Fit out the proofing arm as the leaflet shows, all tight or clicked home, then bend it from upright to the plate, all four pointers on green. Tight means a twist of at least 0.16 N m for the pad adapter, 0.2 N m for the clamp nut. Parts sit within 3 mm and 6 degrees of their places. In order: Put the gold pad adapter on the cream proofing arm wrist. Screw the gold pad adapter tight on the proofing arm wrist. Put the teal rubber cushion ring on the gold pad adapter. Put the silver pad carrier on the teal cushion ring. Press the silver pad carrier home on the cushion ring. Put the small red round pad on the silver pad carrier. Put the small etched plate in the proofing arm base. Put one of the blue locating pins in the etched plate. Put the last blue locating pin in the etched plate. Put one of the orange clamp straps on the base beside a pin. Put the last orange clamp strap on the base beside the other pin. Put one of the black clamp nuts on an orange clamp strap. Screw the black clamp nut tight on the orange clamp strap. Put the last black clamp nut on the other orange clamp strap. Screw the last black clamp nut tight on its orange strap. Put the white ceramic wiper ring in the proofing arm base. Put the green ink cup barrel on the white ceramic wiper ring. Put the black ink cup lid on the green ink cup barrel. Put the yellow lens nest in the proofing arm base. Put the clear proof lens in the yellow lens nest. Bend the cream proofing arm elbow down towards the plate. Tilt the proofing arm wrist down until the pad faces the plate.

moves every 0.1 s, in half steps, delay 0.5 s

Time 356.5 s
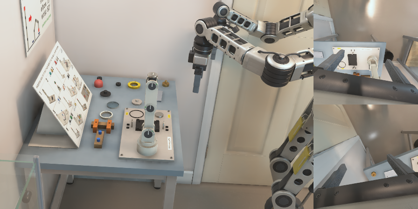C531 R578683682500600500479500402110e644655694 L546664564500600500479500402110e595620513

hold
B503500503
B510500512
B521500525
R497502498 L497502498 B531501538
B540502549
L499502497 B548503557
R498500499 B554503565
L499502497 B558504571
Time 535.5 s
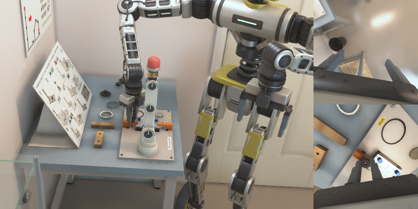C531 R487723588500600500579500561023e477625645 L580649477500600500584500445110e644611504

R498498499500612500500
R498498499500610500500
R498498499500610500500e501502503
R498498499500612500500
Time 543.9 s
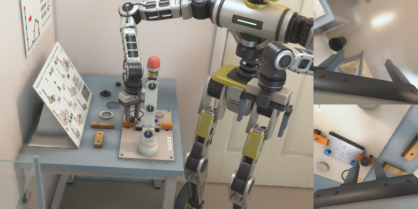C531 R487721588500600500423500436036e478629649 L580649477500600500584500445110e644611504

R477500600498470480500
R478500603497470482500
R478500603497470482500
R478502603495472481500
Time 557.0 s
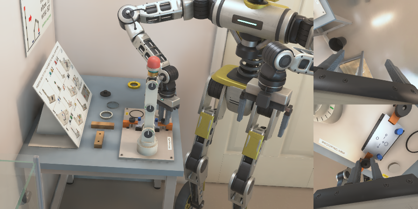C531 R520723588500600500446500584025e478630633 L580649477500600500584500445110e644611504

R500500500500610500500e505514512
R500500500500610500500
R498500499500610500500
R498500499500610500500
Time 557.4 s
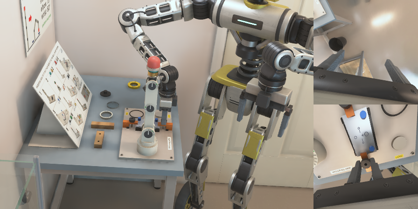C531 R520723588500600500526500597025e479635637 L580649477500600500584500445110e644611504

R498498499500610500500e506512510
R498498499500610500500
R498498499500610500500
R498498499500610500500
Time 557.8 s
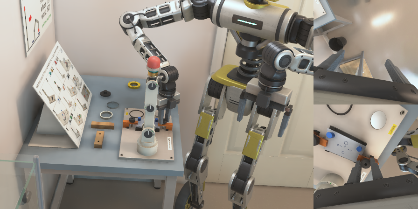C531 R520723588500600500589500546025e480639641 L580649477500600500584500445110e644611504

R498498499500610500500e506512510
R498498499500612500500
R498498499500612500500
R498498499500610500500
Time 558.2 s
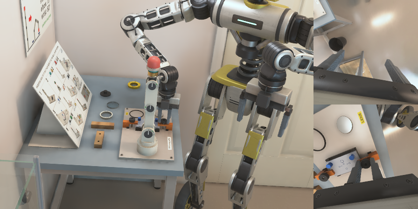C531 R520723588500600500597500475025e481641642 L580649477500600500584500445110e644611504

R498498499500610500500e507510508
R498498499500602500500
R497498501500564500500
hold
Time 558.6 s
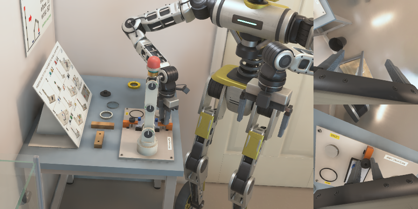C531 R520723588500600500547500412025e483644645 L580649477500600500584500445110e644611504

R497498501502504501500
hold
hold
R497498501499498502514
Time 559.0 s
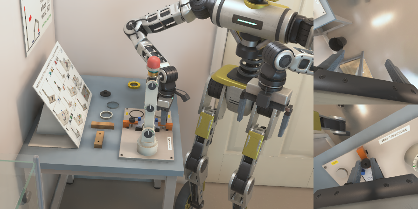C531 R520723588501600500468500405025e485647648 L580649477500600500584500445110e644611504

R497498501499498502510
hold
hold
R503500499501492498500
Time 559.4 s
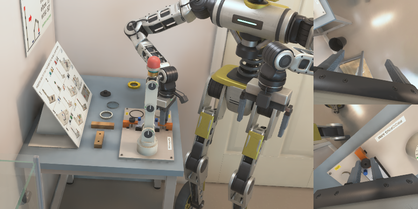C531 R520723588501600500458500409025e485648648 L580649477500600500584500445110e644611504

R503500499500454500500
R500500500500412500500
R500500500500392500500
R500500500500390500500e488480484
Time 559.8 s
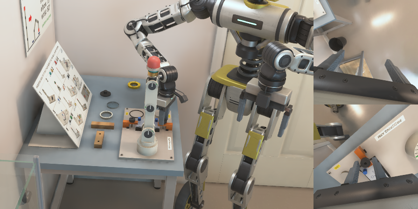C531 R520722588500600500459500409035e485648648 L580649477500600500584500445110e644611504

R500500500500390500500
R500500500500390500500
R499500502502390501500
R500500500500390500500
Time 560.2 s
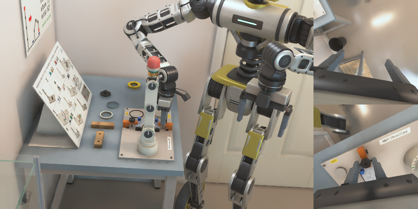C531 R520722588500600500492500400035e484647647 L580649477500600500584500445110e644611504

R501500498500388500500e492482486
R500500500500388500500
R500500500500390500500
R500500500500390500500
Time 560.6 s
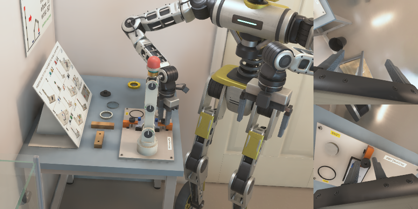C531 R520723588500600500575500434035e482642644 L580649477500600500584500445110e644611504

R500500500500390500500e493482484
R500500500500390500500
R500500500500390500500
R500500500500390500500
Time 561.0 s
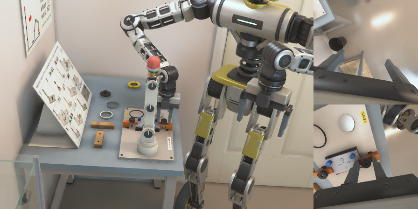C531 R520722588500600500600500502035e481640642 L580649477500600500584500445110e644611504

R500500500500390500500e495480481
R500500500500388500500
R500498500500388500500
R500500500500390500500
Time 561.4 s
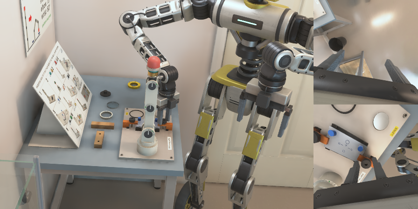C531 R520723588500600500558500581035e479635638 L580649477500600500584500445110e644611504

R500500500500390500500e497478477
R500500500500398500500
R500500500500436500500
hold
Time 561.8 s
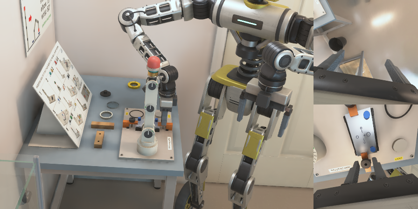C531 R520723588500600500478500598035e478631634 L580649477500600500584500445110e644611504

R500500500500496500500
R500500500500500500477
hold
hold
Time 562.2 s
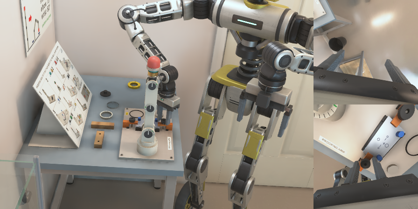C531 R520723588500600500420500560035e477628631 L580649477500600500584500445110e644611504

hold
R500500500500508500500
R500500500500546500500
R500500500500588500500
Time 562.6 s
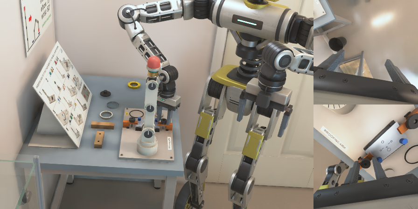C531 R520723588500600500414500552025e477628630 L580649477500600500584500445110e644611504

R498500499500608500500
R498500499500610500500
R498498499500610500500e503514515
R498498499500610500500
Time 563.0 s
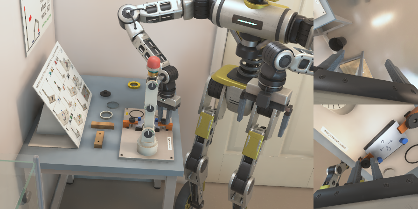C531 R520723588500600500418500557025e478629631 L580649477500600500584500445110e644611504

R498498499500610500500
R498498499500612500500
R498498499500612500500
R498498499500610500500e504510509
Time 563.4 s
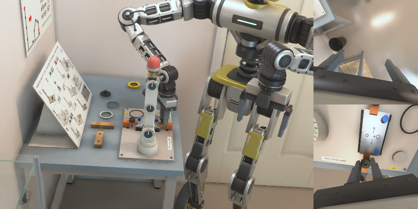C531 R520723588500600500473500596025e478632635 L580649477500600500584500445110e644611504

R498498499500610500500
R498498499500610500500
R498498499500610500500
R498498499500612500500
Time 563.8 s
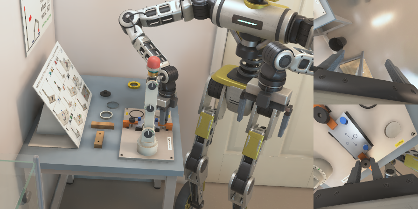C531 R520723588500600500562500578025e480637639 L580649477500600500584500445110e644611504

R498498499500612500500
R498498499500610500500e504510509
R498498499500610500500
R498498499500610500500
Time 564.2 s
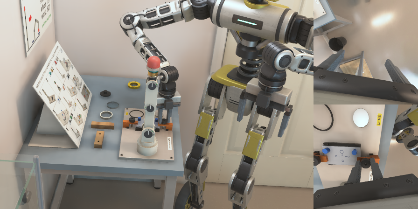C531 R520723588500600500600500507025e481640642 L580649477500600500584500445110e644611504

R498498499500610500500
R498498499500612500500e507512511
R498498499500612500500
R498498499500602500500
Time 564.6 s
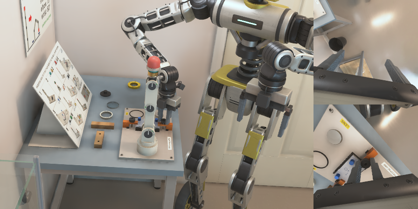C531 R520723588500600500579500439025e482643644 L580649477500600500584500445110e644611504

R498498499500564500500
hold
R498498499500504500500
hold
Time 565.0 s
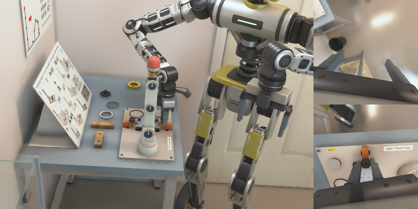C531 R520723588500600501507500400025e484646646 L580649477500600500584500445110e644611504

hold
R498498499500498500515
R498498499500498500510
hold
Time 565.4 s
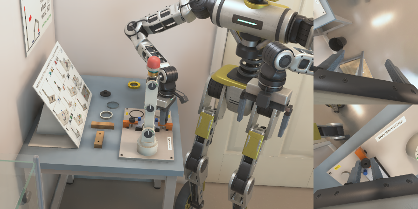C531 R520723588500600500459501409025e485648648 L580649477500600500584500445110e644611504

R502500501
R502500501500492500500
R502500501500454500500
R500500500500412500500e489484487
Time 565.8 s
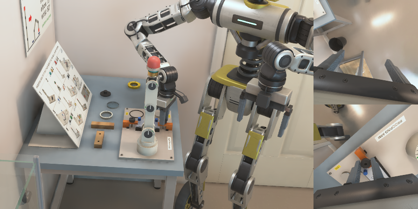C531 R520723588500600500459500409037e485648648 L580649477500600500584500445110e644611504

R500500500500392500500
R500500500500390500500
R500500500500390500500
R500500500500390500500e492482486
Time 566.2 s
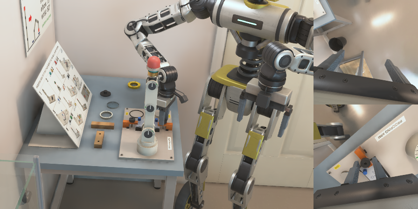C531 R520723588500600500461500408035e485648648 L580649477500600500584500445110e644611504

R500500500500390500500
R500500500500390500500
R500500500500390500500
R500498500500388500500e491480483
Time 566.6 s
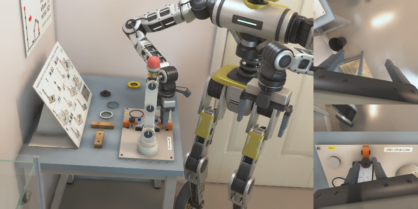C531 R520723588500600500542500409035e483644645 L580649477500600500584500445110e644611504

R500500500500388500500
R501500498500390500500
R501500498500390500500
R500500500500390500500
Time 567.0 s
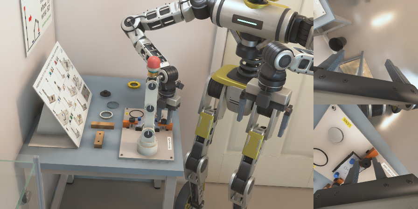C531 R520723588500600500592500461035e481642643 L580649477500600500584500445110e644611504

R499500502500390500500
R500500500500390500500e495480481
R500500500500390500500
R500500500500390500500
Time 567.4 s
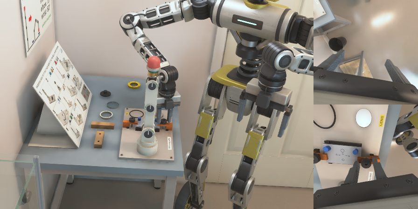C531 R520723588500600500586500551035e480637639 L580649477500600500584500445110e644611504

R500500500500388500500
R501498498500388500500e496480479
R500498500500390500500
R500500500500398500500
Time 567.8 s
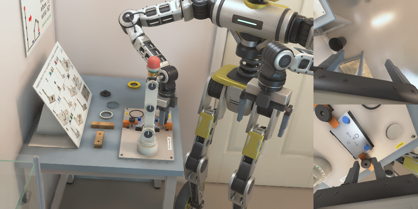C531 R520723588500600500530500595035e479634637 L580649477500600500584500445110e644611504

R500500500500436500500
R500500500
R500500500500496500500
R500500500500500500477
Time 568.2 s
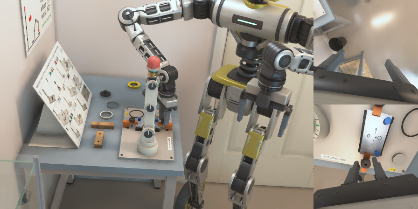C531 R520723588500600500449500586035e478630633 L580649477500600500584500445110e644611504

hold
hold
hold
R499500502500508500500
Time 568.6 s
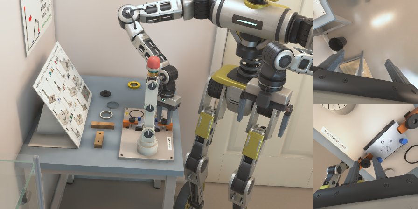C531 R520722588500600500415500552035e477628631 L580649477500600500584500445110e644611504

R500500500500546500500e500506507
R500500500500588500500
R500500500500608500500
R500500500500610500500
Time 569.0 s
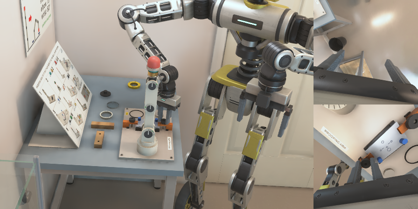C531 R520722588500600500414500552025e477628631 L580649477500600500584500445110e644611504

R500500500500610500500e503516515
R500500500500610500500
R500500500500610500500
R500500500500610500500
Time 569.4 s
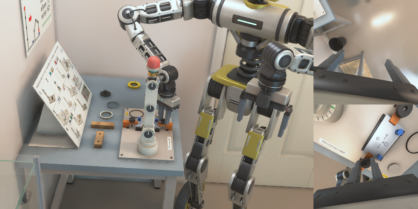C531 R520722588500600500437500577025e478630633 L580649477500600500584500445110e644611504

R500500500500612500500e505514512
R500500500500612500500
R500500500500610500500
R498500499500610500500
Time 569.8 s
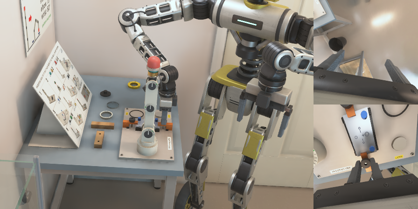C531 R520723588500600500525500597025e479635638 L580649477500600500584500445110e644611504

R498500499500610500500
R498500499500610500500e504510509
R498500499500612500500
R498500499500612500500
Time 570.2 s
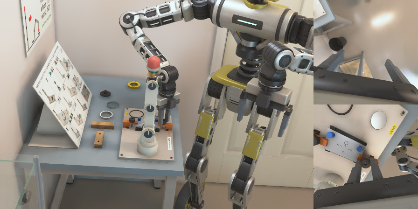C531 R520723588500600500589500547025e480639641 L580649477500600500584500445110e644611504

R498500499500610500500
R498500499500610500500
R498500499500612500500e506512510
R498500499500612500500
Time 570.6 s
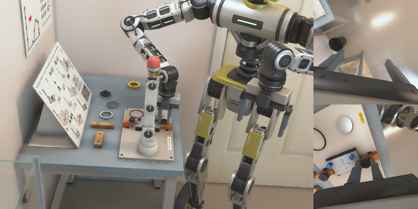C531 R520723588500600500594500466025e481642643 L580649477500600500584500445110e644611504

R498500499500610500500
R497498501500602500500
R497498501500564500500
R497498501501524503500
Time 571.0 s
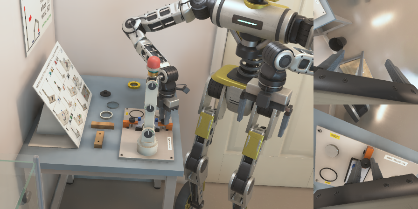C531 R520723588500600500547500412025e483645645 L580649477500600500584500445110e644611504

R497498501501504503500
hold
R497498501500498500515
R497498501500498500510
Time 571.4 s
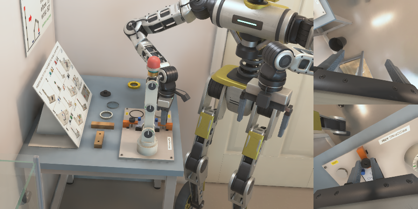C531 R520723588501600500463500407025e485648648 L580649477500600500584500445110e644611504

hold
hold
R503502499500492500500
R503502499500454500500e494490490
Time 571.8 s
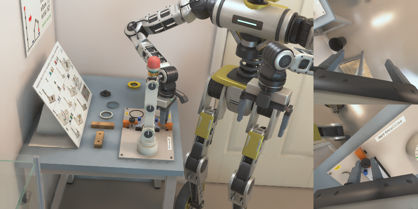C531 R520723588500600500458500409025e485649648 L580649477500600500584500445110e644611504

R500500500500412500500
R497498501500392500500
R500500500500390500500
R500500500500390500500
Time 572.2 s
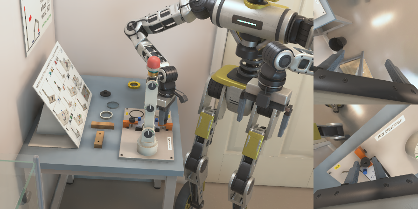C531 R520722588500600500459500409035e485648648 L580649477500600500584500445110e644611504

R500500500500390500500e490482485
R500500500500390500500
R500500500500388500500
R502500501500388500500
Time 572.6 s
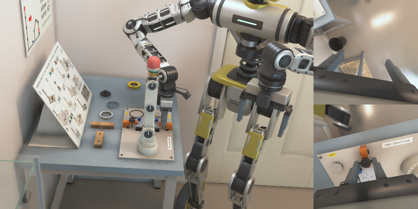C531 R520722588500600500513500401035e484646646 L580649477500600500584500445110e644611504

R500500500500390500500e493482484
R500500500500390500500
R498500499500390500500
R500500500500390500500
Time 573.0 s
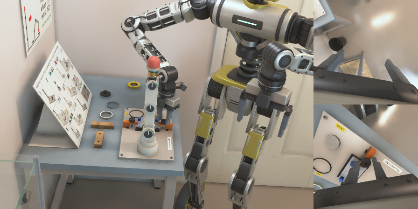C531 R520723588500600500587500451035e481642643 L580649477500600500584500445110e644611504

R500500500500390500500e494482483
R502500501500390500500
R501500498500388500500
R500500500500388500500
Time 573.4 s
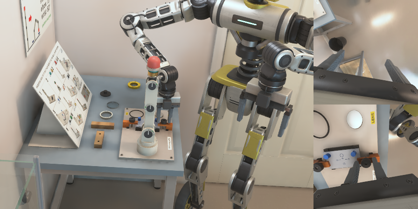C531 R520723588500600500595500532035e480638640 L580649477500600500584500445110e644611504

R500500500500390500500e495478481
R500498500500390500500
R500498500500390500500
R500500500500390500500
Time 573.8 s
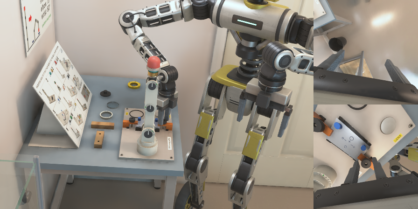C531 R520723588500600500540500592035e479635637 L580649477500600500584500445110e644611504

R500500500500398500500
R500500500500436500500
R500500500500476500500
hold
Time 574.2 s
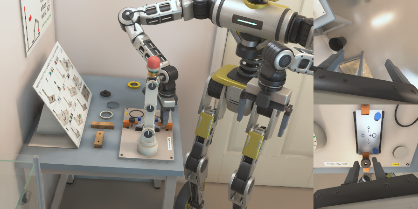C531 R520722588500600500459500591035e478630633 L580649477500600500584500445110e644611504

R500500500500500500477
hold
hold
hold
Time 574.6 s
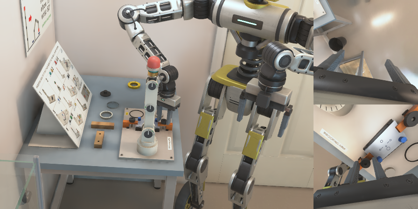C531 R520722588500600500415500552035e478628631 L580649477500600500584500445110e644611504

R500500500500510500500
R500500500500548500500e499506509
R500500500500588500500
R500500500500606500500
